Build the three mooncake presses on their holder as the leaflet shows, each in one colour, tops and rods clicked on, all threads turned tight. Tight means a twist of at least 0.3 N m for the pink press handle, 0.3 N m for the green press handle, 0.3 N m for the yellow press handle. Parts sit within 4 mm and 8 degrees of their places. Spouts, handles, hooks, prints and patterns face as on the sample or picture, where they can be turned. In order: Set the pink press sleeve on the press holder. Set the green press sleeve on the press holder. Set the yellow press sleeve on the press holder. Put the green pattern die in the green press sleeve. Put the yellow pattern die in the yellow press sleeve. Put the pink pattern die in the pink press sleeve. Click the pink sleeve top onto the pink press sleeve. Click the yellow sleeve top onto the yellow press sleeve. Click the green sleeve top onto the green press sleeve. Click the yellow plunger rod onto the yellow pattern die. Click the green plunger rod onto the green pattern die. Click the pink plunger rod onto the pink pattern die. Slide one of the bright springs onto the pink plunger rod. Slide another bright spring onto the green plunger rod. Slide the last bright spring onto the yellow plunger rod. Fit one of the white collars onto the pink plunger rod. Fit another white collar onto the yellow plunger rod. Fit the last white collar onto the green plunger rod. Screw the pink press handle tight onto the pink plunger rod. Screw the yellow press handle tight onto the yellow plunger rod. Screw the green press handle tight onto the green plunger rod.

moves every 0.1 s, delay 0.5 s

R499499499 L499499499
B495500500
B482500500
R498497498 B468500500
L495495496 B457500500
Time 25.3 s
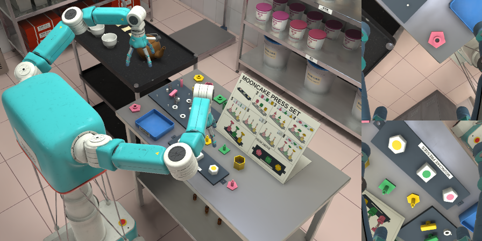C545 R518781511500600500434500575126t500427623i572500623m500572623r428500623e499739441 L451765616500600500566500425126t500573623i573500623m500427623r427500623e381724628

B451500499
B453500499
B461500499
B474500499
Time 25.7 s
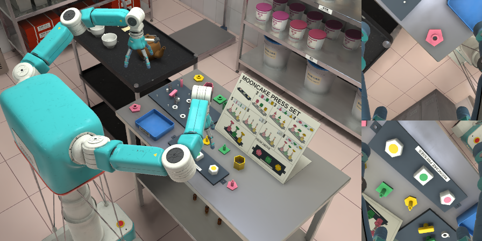C545 R515781508500600500434500575126t500427623i572500623m500572623r428500623e496739439 L448766613500600500566500425126t500573623i573500623m500427623r427500623e378724626

B489500498
B497500491
B499500480
R498498497 B499500469
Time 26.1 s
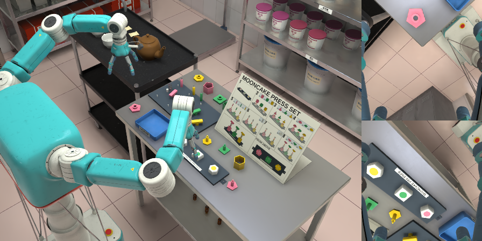C545 R499780493501600500434500575126t500427623i572500623m500572623r428500623e481739426 L431765599500600501566500425126t500573623i573500623m500427623r427500623e363724613

L498496496 B499498459
B499497450
R501500500 B499496440
B499495432
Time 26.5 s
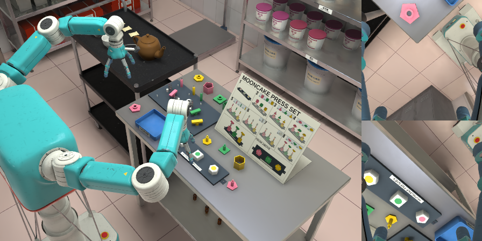C545 R496781489500600500435500576126t500427623i572500623m500572623r428500623e476739420 L431766596500600500565500424126t500573623i573500623m500427623r427500623e359724608

L499498499 B499492429
R500499499 L500499499 B498489428
B498487425
B498485423
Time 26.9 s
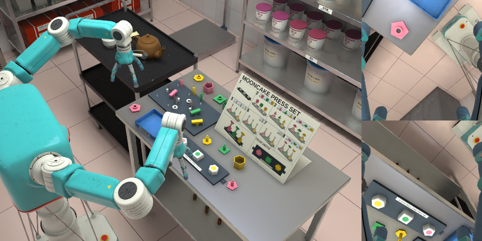C545 R492781470500600500446500584126t500427623i572500623m500572623r428500623e465739407 L441765584500600500554500416126t500573623i573500623m500427623r427500623e371724607

B499482426
B500479428
B502477434
B502475446
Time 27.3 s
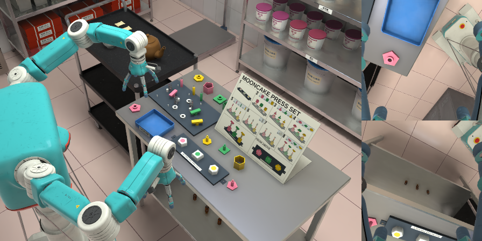C545 R482781442500600500465500594126t500427623i572500623m500572623r428500623e443739386 L457765564500600500535500406126t500573623i573500623m500427623r427500623e393724602

B503473460
B502471470
R501499500 B502469484
B502468491
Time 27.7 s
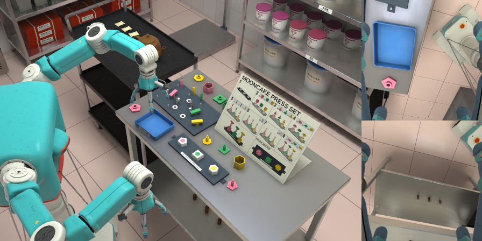C545 R466781416501600500486500599126t500427623i572500623m500572623r428500623e415739370 L468765541500600500514500401126t500573623i573500623m500427623r427500623e414724592

L498498501 B506468497
B515467501
B528467513
R505501501 L505502501 B539468520
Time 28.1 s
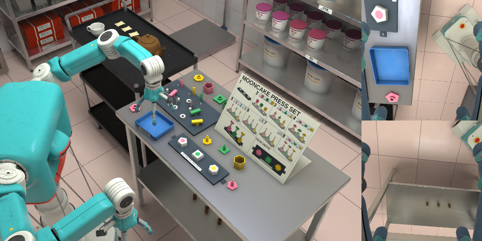C545 R456781404500600500498500600126t500427623i572500623m500572623r428500623e397739364 L473765528500600501502501400126t500573623i573500623m500427623r427500623e427724583

B548469522
L500499501 B555470522
B561471522
B564472523
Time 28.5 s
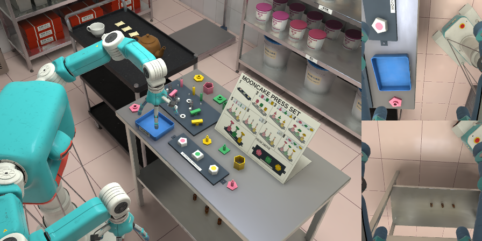C545 R455780399501600500503500600126t500427623i572500623m500572623r428500623e394739362 L478764522501600500497500400126t500573623i573500623m500427623r427500623e435724579

B563474523
B560475523
B555475523
B547476524
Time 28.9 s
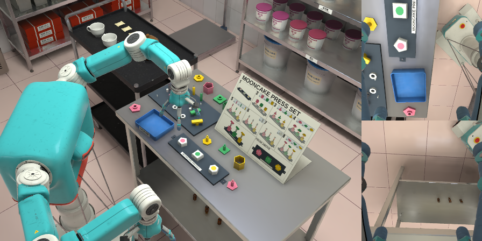C545 R478781398501600500503500600126t500427623i572500623m500572623r428500623e413739361 L501765521500600500497500400126t500573623i573500623m500427623r427500623e455724579

B536477524
R498498501 B525477524
hold
B504477530
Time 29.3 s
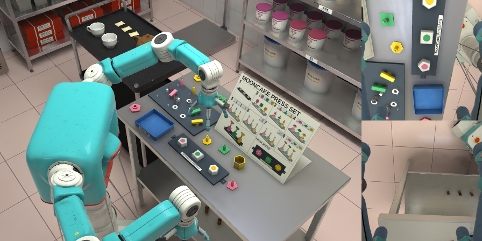C545 R505781397500600500503500600126t500427623i572500623m500572623r428500623e440739360 L528765520500600500497500400126t500573623i573500623m500427623r427500623e482724578

B501478523
B501480514
hold
hold
